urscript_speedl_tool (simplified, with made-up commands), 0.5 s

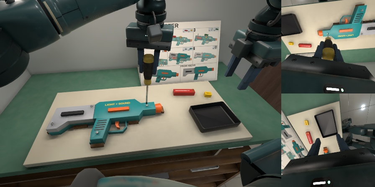R 277 237 316, 1 100 0, 12 0 -99, 52. L 23 223 346, 0 100 1, -98 0 19, 29. Base. Head -19 43. Camera 459, 0 68 73, 100 0 0

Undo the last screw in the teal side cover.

right: speedl(in_tool([0.000, 0.000, 0.000, 0.00, 0.00, 0.00]), a=5)
right: rq_move(134)
left: speedl(in_tool([-0.012, -0.002, 0.029, 0.00, 0.00, 0.00]), a=5)
left: rq_move(254)
set_base([0.000, 0.000, 0.000])
set_head([0.00, 0.00])
